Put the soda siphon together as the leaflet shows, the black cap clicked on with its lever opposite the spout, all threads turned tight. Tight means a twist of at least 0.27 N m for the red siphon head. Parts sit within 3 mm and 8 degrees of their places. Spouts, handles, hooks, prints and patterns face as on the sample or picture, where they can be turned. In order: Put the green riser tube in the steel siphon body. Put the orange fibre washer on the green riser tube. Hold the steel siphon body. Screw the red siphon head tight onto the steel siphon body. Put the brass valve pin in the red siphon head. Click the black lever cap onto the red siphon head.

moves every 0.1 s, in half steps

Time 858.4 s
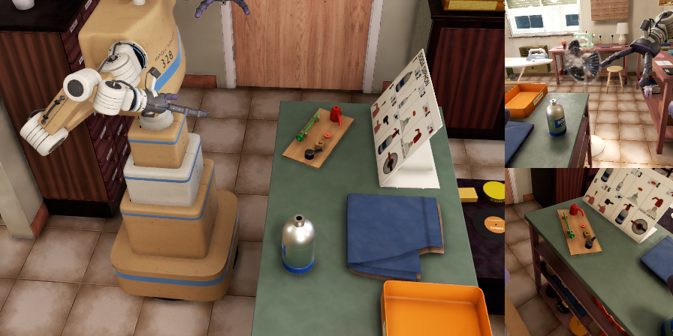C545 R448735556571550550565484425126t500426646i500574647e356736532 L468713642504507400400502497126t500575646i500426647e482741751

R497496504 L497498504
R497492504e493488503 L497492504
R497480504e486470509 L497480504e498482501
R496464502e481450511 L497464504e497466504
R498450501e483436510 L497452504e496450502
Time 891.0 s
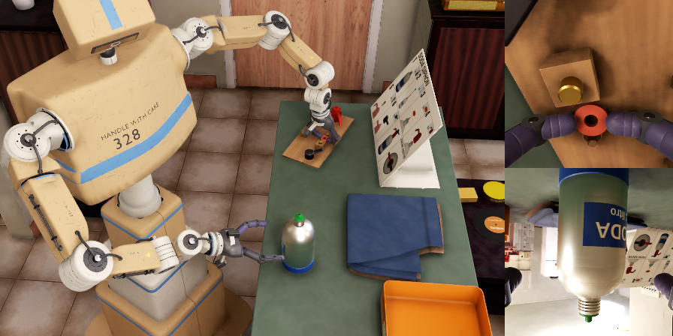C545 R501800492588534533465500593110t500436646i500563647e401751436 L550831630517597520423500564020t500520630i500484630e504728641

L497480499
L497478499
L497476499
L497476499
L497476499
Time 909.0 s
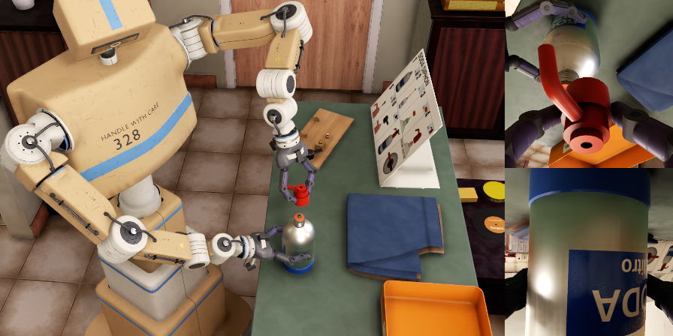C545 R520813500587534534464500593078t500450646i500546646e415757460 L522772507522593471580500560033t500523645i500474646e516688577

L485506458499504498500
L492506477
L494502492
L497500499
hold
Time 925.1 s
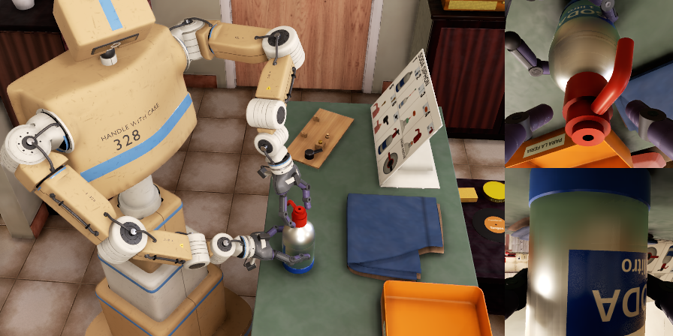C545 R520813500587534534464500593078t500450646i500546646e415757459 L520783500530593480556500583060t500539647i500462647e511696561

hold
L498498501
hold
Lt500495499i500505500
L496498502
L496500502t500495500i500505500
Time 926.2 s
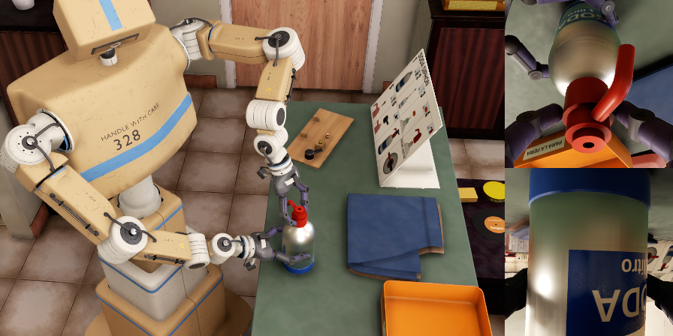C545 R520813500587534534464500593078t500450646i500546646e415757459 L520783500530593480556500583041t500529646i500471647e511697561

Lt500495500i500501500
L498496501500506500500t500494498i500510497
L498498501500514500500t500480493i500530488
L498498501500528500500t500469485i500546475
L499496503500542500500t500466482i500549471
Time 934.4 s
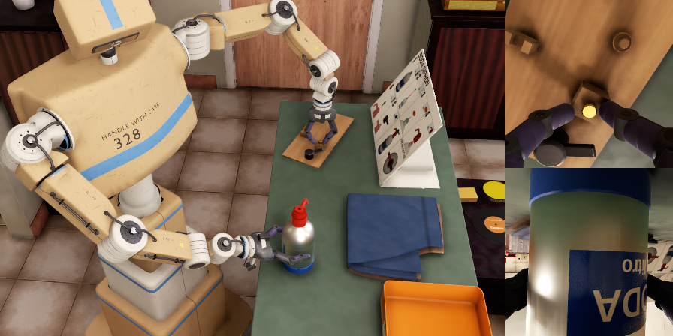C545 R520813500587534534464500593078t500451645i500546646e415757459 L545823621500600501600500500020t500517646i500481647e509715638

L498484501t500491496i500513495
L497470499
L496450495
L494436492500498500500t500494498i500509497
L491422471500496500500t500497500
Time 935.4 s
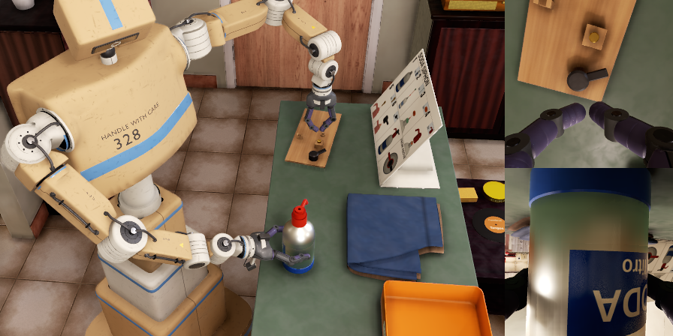C545 R520813500587534534464500593078t500451645i500546646e415757459 L543799608500600501600500504001t500508646i500490646e507708641

Lt500496500i500504500
Li500505500
L497500504500498500500t500511500i500492500
L497504512500496500500
L499516527500486500500
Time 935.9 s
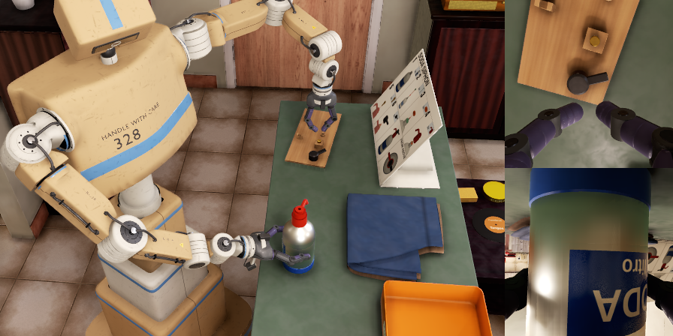C545 R520813500587534534464500593078t500451645i500546646e415757459 L543800609500600501600500505010t500514647i500488647e507708642

L502530541499472498500
L502548552499458498500
L502562552499450498500
L502564541499454498500
L500556524499466498500
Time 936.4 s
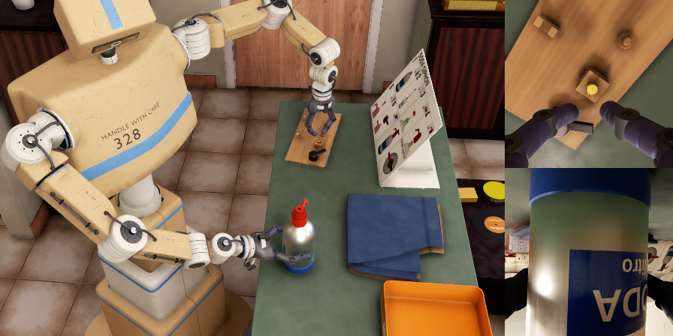C545 R520813501587534534464500593078t500451645i500546646e415757459 L544815621500600500591500541017t500517647i500484647e506712643

L499540512499478498500
L497518504
L496504500
hold
hold
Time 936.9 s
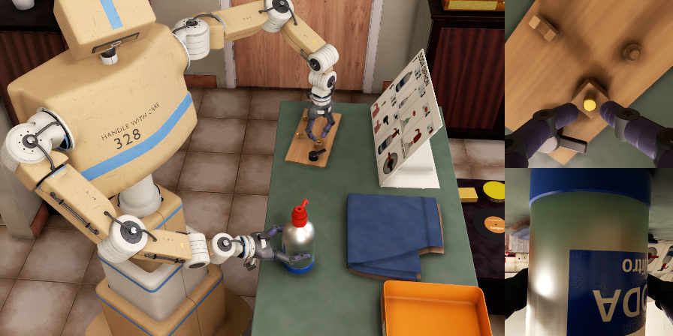C545 R520813500587534534464500593078t500451645i500546646e415757459 L544819622500600500589500546017t500517647i500484647e506714642

hold
L497502499
L499510498
L499514498503498501500
L497512499
L496508500500500500500
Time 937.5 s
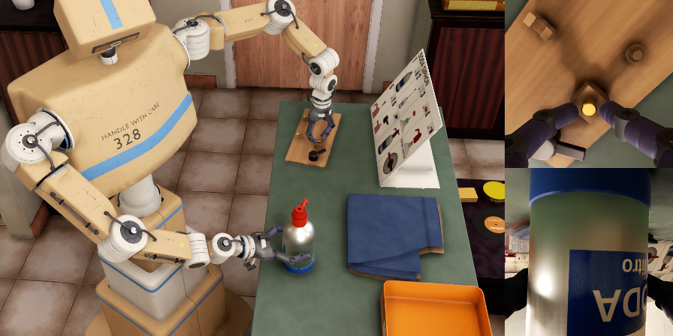C545 R520813500587534534464499593078t500451645i500546646e415757459 L545822622500600501588500547017t500517647i500484647e508715640

L497504499
hold
L497500499
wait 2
Lt500494500i500506500
hold
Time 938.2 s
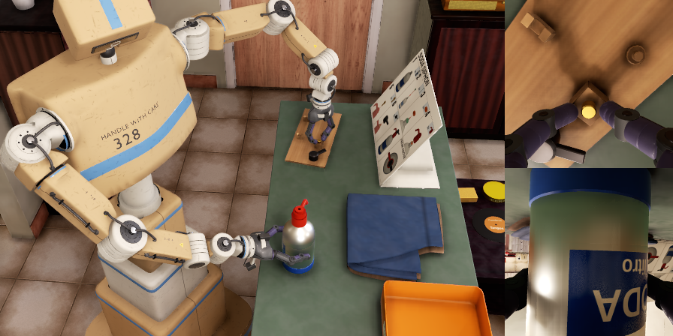C545 R520813500587534534464500593078t500451645i500546646e415757460 L545823622500600500588500547016t500516646i500484647e508715640

hold
Lt500498499i500502499
Lt500495498i500507497
Lt500492496i500511495
Lt500491496i500514494
Li500513495
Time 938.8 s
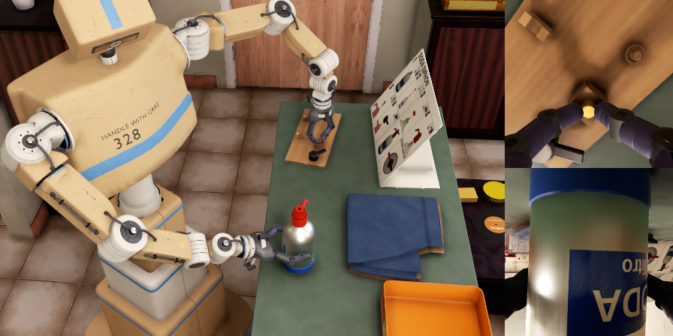C545 R520813500587534534464500593078t500451645i500546646e415757459 L545823622500600500588500547008t500512646i500488646e508715640

hold
hold
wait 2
L496496500
L494492501
L496486500
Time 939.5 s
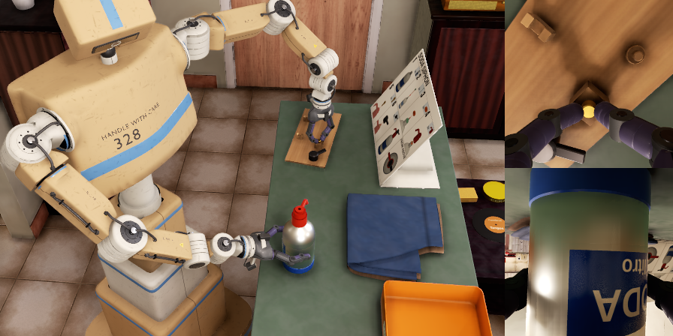C545 R520813500587534534464500593078t500451645i500546646e415757459 L544823622500600500588500547008t500512646i500488646e508715640

L497482499
L497484499
hold
hold
hold
L497494499
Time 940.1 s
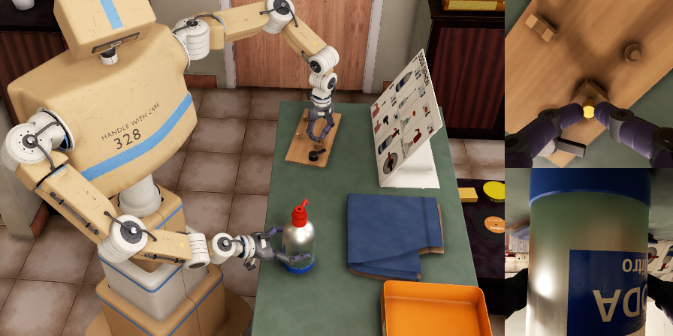C545 R520813500587534534464500593078t500451645i500546646e415757459 L545821622500600500588500547008t500512646i500488646e507715641

L497492499
L497490499
hold
L497492499
hold
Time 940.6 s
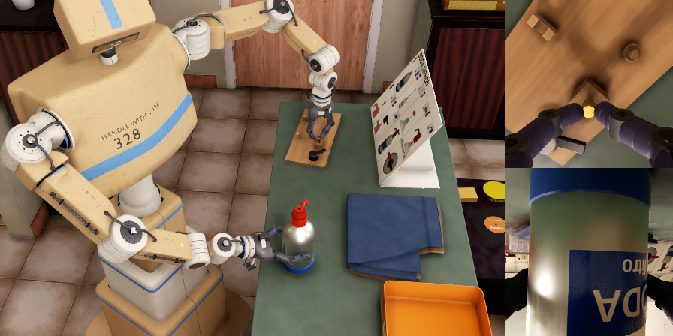C545 R520813500587534534464500593078t500451645i500546646e415757459 L545820622500600500588500547008t500512646i500488646e507714642

hold
hold
L496484500
L495470498
L495448489
L493430477
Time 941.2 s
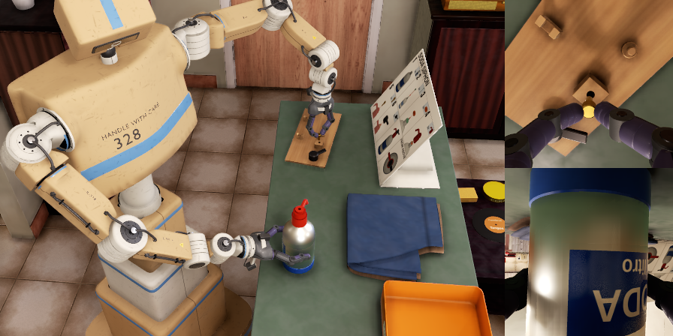C545 R520813500587534534464500593078t500451645i500546646e415757459 L544814621500600500588500547008t500512646i500488646e505712644

L490418454
L485416434
L482424420
L482430409e529474462
L480438406e534468451
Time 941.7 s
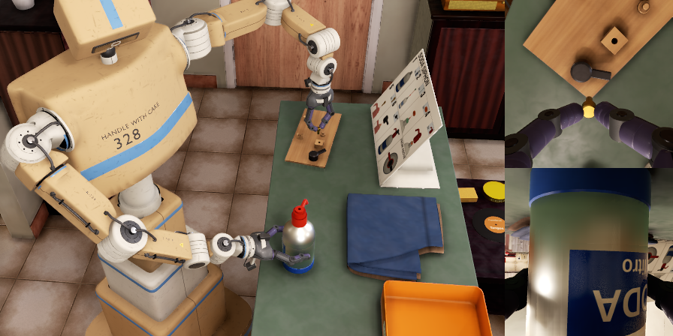C545 R520813500587534534464500593078t500451645i500546646e415757460 L541795605501600500588500547008t500512646i500488646e507707641

L479444402e537458441
L478450400499500503500e536454435
L479452399e532450428
L479452397e530454422
L479456397e525452416
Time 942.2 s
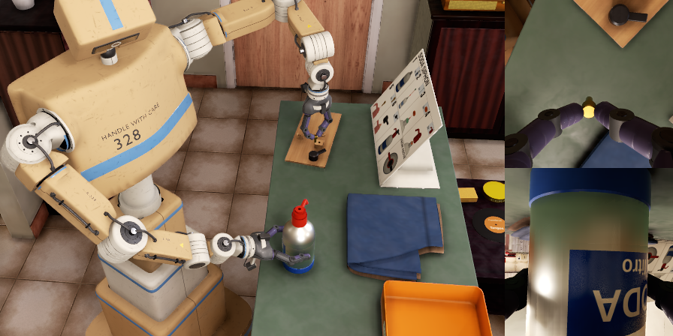C545 R520813500587534534464500593078t500451645i500546646e415757459 L537783580500600500588500547008t500512646i500488646e515696625

L477460394e520456411
L477462394e515464409
L477464394
L477466394498500501500e504472403
L477468394e496468401
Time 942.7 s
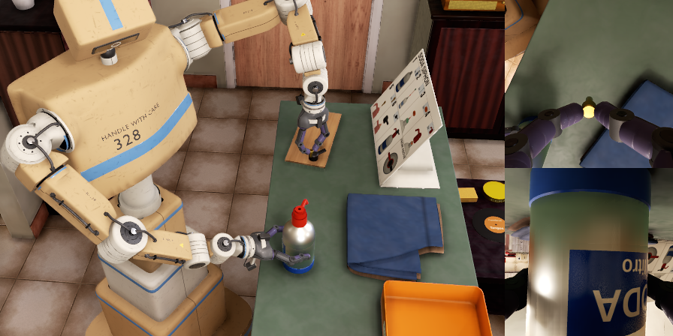C545 R520813500587534534464500593078t500451645i500546646e415757459 L531774552499600500588501547008t500512646i500488646e518686601

L478470396e489474401
L477472394e484484399
L477474394498500501500
L478476391
L479480393
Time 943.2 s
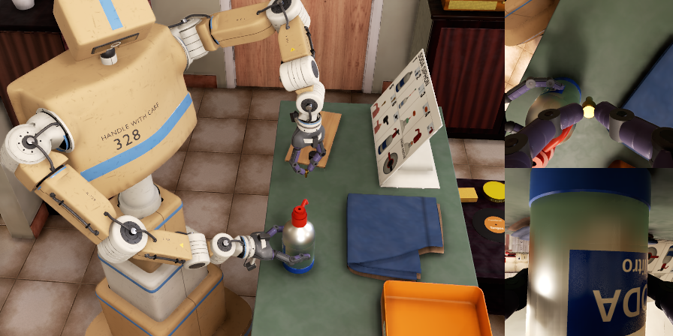C545 R520813500587534534464500593078t500451645i500546646e415757460 L526768525499600499588501547008t500512646i500488646e513682576

L478484396
L478488400
L482498418
L485504439497502499500
L490508465
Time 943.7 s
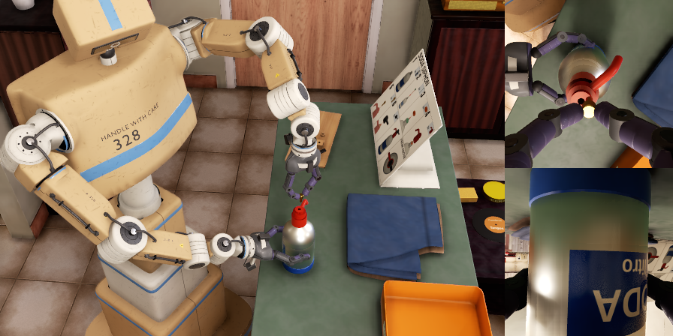C545 R520813500587534534464499593078t500451645i500546646e415757460 L521766501498600499589502546008t500512646i500488646e501685552

L496506486
L499502498
hold
hold
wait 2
L495498504
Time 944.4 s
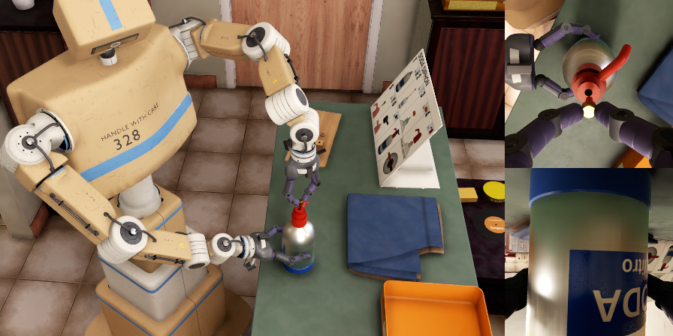C545 R520813500587534534464500593078t500451645i500546646e415757460 L521767499499600498589502546008t500512646i500488646e500686550

L496500506
L497500508
L496498506
hold
hold
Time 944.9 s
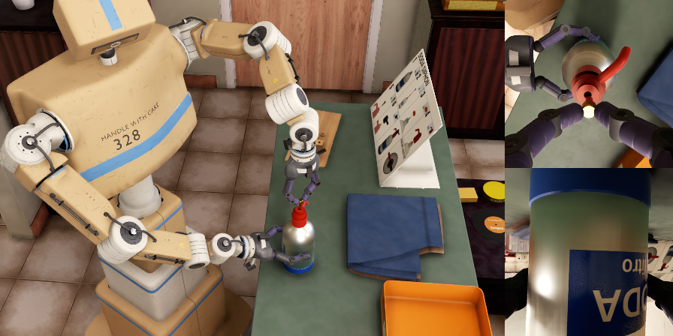C545 R520813500587534534464500593078t500451645i500546646e415757460 L521768500499600498589502546008t500512646i500488646e500686551

L495502503
L494506501502500499500
L494512501
L495514503
L495518504
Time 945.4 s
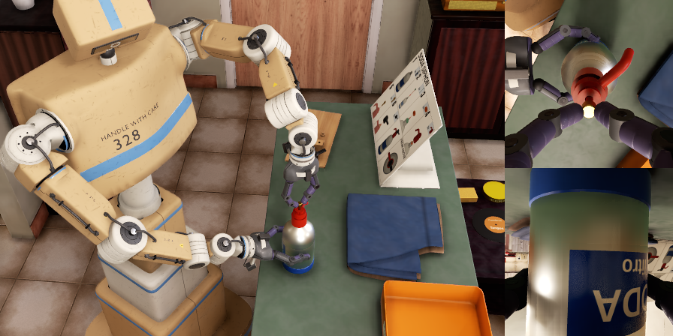C545 R520813500587534534464499593078t500451645i500546646e415757460 L521771500499600499589501546008t500512646i500488646e500688550

L497518504
L496514502
L496508502
hold
hold
hold
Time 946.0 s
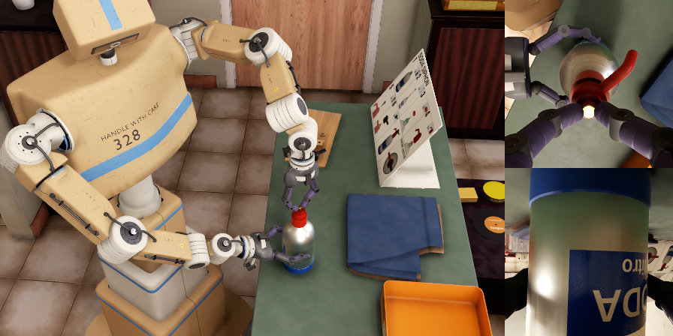C545 R520813500587534534464500593078t500451645i500546646e415757460 L521774500499600499589501546008t500512646i500488646e501690550

Lt500496499i500507498
L497500504t500501500i500501500
Lt500502500i500498500
Lt500504500i500496500
L495494503t500510500i500489500
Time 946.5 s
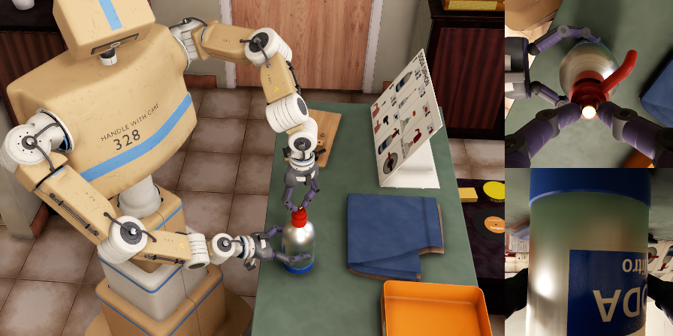C545 R520813500587534534464500593078t500451645i500546646e415757460 L521774500499600499589501546013t500515646i500486647e501690550

L496488502t500522500i500477500
L497478504t500522500i500476500
L498474510500498500500i500483500
L500476538500492500500
L503484569499486498500e544476570
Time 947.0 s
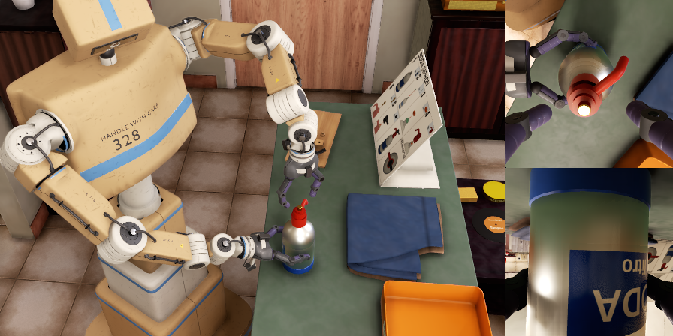C545 R520813500587534534464499593078t500451645i500546646e415757460 L521769504499600499587501549062t500539646i500461647e503687553

L505496597497474495500e553470599
L507510609498464492500e549484605
L508522616498456492500e547504606
L506528612498456492500e538514601
L507530609498456492500
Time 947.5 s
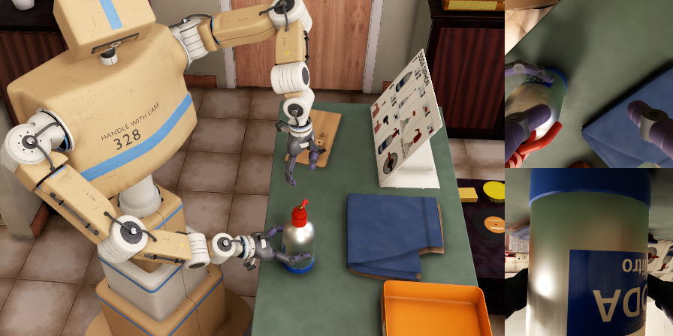C545 R520813500587534534464500593078t500451645i500546646e415757460 L524774531507600497566497575063t500540646i500461647e515684581

L507532609498456492500
L506534608498456492500
L506536608498458492500
L508536607498458492500
L509538604498456492500
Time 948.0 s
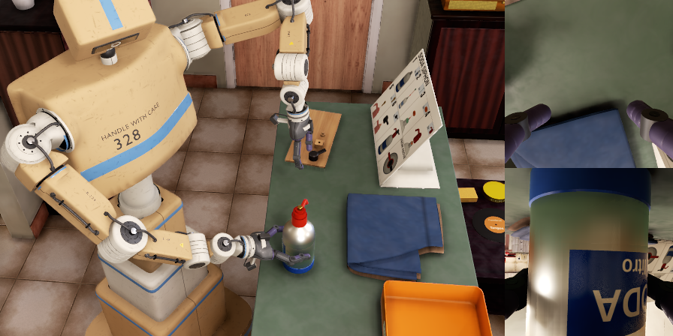C545 R520813500587534534464500593078t500451645i500546646e415757459 L528784559515599499532496595063t500540646i500461647e519691605

L508540602498456492500e492528577
L508544602498456492500e487534577
L510544601498456490500e482542579
L509548600499458489500
L511552599499456489500
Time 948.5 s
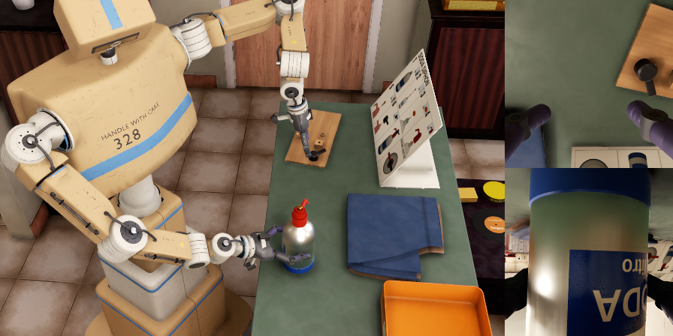C545 R520813500587534534464500593078t500451645i500546646e415757459 L531796585522597504494497600063t500540646i500461647e515701626

L512556596498456490500
L513560589498460492500e466548560
L511564581498466492500e468546550
L511558561499476494500e479534530
L508546536500488496500e492522511
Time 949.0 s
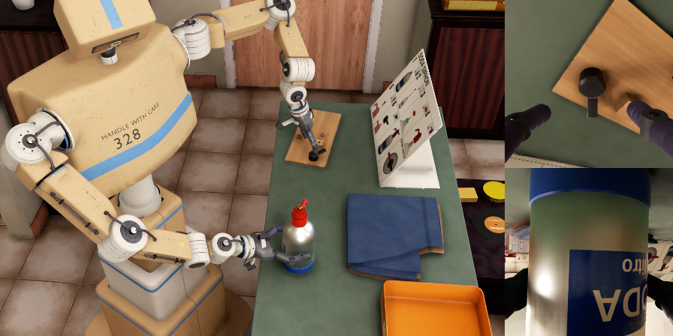C545 R520813501587534534464500593078t500451645i500546646e415757459 L536812605526596510465500594063t500540646i500461647e508712640

L503530516
L501514506
L498502501
L497498499
hold
hold
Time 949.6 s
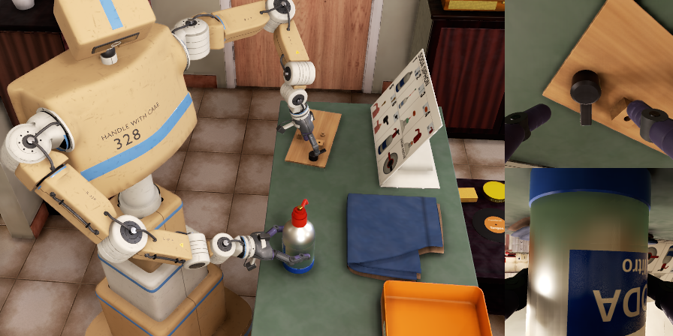C545 R520813500587534534464500593078t500451645i500546646e415757459 L536816607526596510464500593063t500540646i500461647e508713641

hold
hold
L496496497
L497496495
hold
L497496499
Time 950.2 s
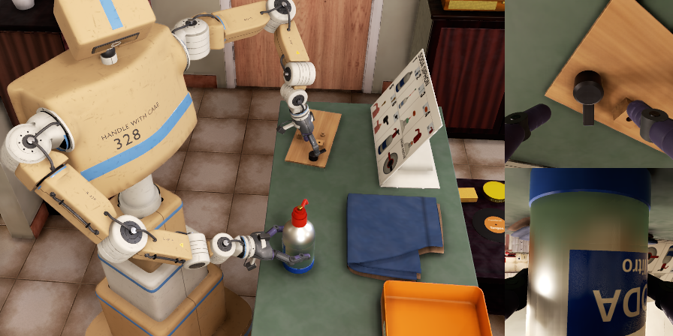C545 R520813500587534534464500593078t500451645i500546646e415757459 L536816606526596510464500593063t500540646i500461647e508714640

hold
Lt500496500i500504500
L500506500t500495500i500505500
L503516501t500495500i500505500
L504528503t500495500i500505500
L505534502t500495500i500505500
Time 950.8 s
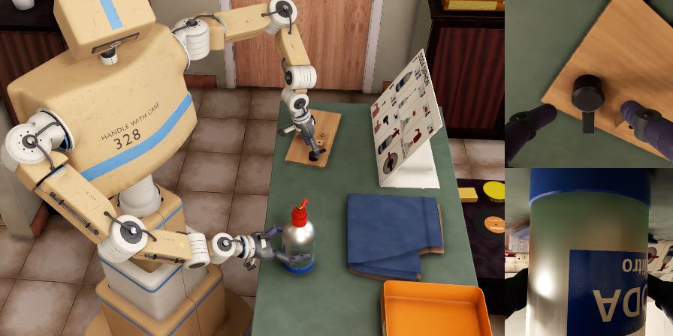C545 R520813500587534534464500593078t500451645i500546646e415757459 L537820607526596510464500593051t500533646i500466647e509715639

L504530503t500495500i500505500
L503522501t500495500i500506500
L500512500t500495500i500506500
L498506501t500495500i500506500
L497500499t500495500i500506500
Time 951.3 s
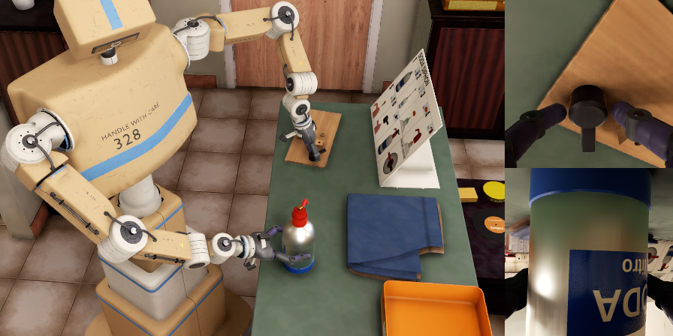C545 R520813500587534534464500593078t500451645i500546646e415757459 L538826607526596510464500593035t500526646i500474647e510717636

Lt500495500i500506500
Lt500495500i500506500
Lt500497499i500506498
Lt500483493i500526489
Lt500471486i500542476
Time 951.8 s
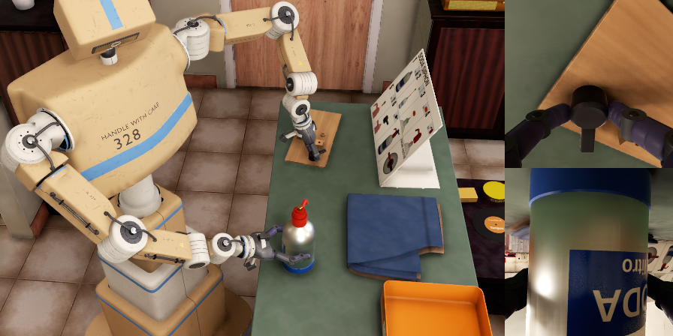C545 R520813500587534534464500593078t500451645i500546646e415757459 L538826607526596510464500593026t500522646i500479646e510717636

L497486499t500465481i500547469
L497472499
L496448491500510500500i500547470
L495428480500522500500
L491416462500538500500
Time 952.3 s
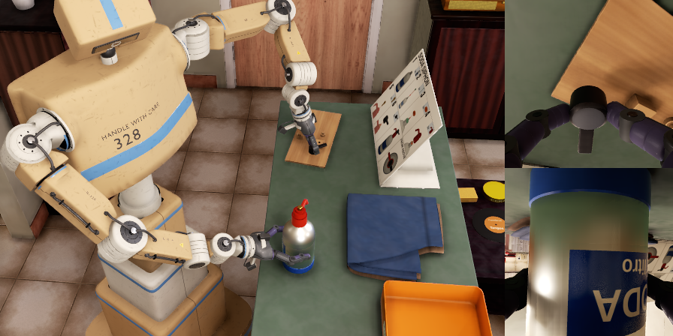C545 R520813500587534534464500593078t500451645i500546646e415757459 L538814604527596507474500597024t500520645i500479646e508714640

L489412443500550500500
L487416429500560500500
L485420421500562500500
L484428415502562499500e523474469
L484434413502562499500e525468460
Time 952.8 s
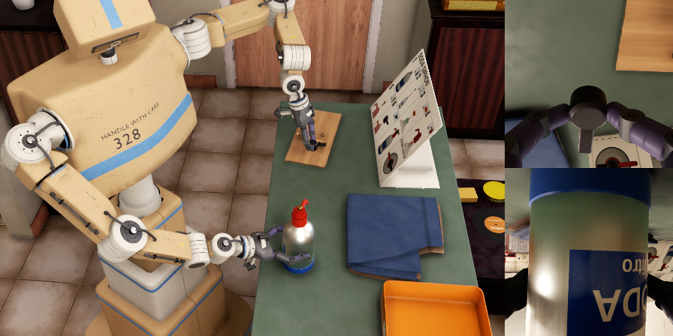C545 R520813500587534534464500593078t500451645i500546646e415757460 L535795585528596493526500597024t500520645i500479646e509708639

L484438408500562500500
L484444408501560502500
L483446406501562502500
L484448404500562500500
L483450402498562501500
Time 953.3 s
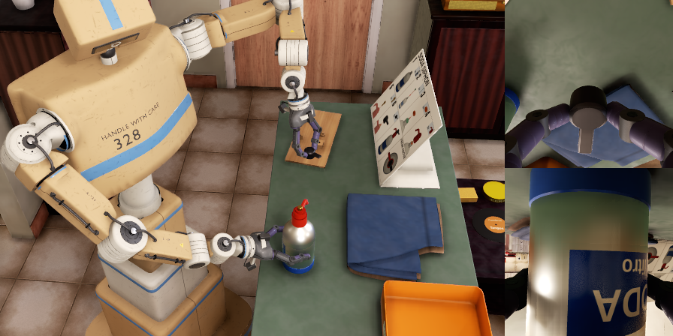C545 R520813500587534534464500593078t500451645i500546646e415757459 L531781560520596480573499569024t500520645i500479646e515701627

Rt500542492i500444478 L484454399498560501500
L483458398500562500500
L483458398500562500500
L483460398498562501500e510470418
L483462398498560501500
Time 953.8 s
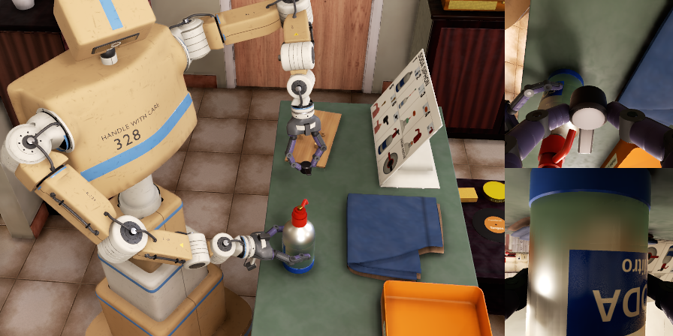C545 R520813500587534534464500593078t500451646i500546646e415757459 L527772534506596473598500521024t500520645i500479646e520694607

L483466398499560498500
L481470394499562498500
L481474394500558500500
L482480396498552501500
L485490412497536499500
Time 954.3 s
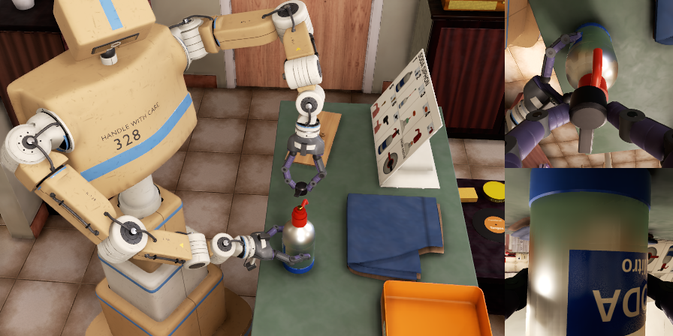C545 R520813500587534534464500593078t500451646i500546646e415757459 L522766508491596474596501472024t500520645i500479646e517689581

L488500437499518498500
L491504462499506498500
L493506481
L497504495
hold
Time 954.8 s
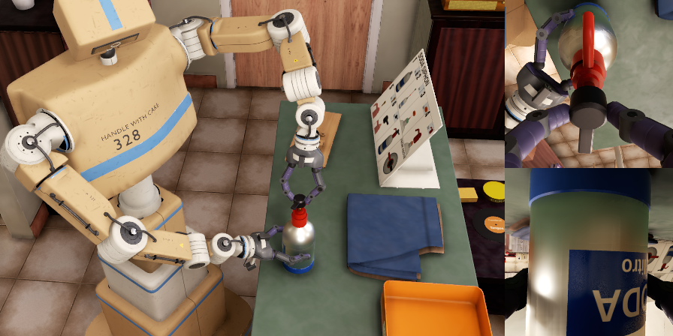C545 R520813500587534534464500593078t500451646i500546646e415757459 L521767500491596474594500467024t500520645i500479646e514690571

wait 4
L496498502
hold
hold
hold
L495504503498490501500
L495512503496482502500
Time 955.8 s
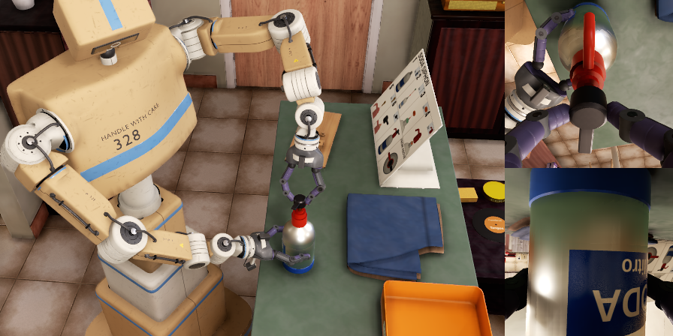C545 R520813500587534534464500593078t500451646i500546646e415757459 L521768500492596473596500471024t500520645i500479646e515690572

L495516503
L496516502500494500500
L498514501500498500500
L498516501
L496516502
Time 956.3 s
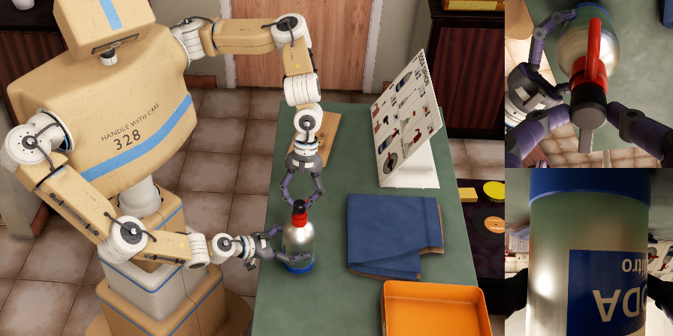C545 R520813500587534534464500593078t500451646i500546646e415757459 L521773500492596471597500476024t500520645i500479646e516694573

L496514500
L496514500
L496518500
L496520500
L496520500
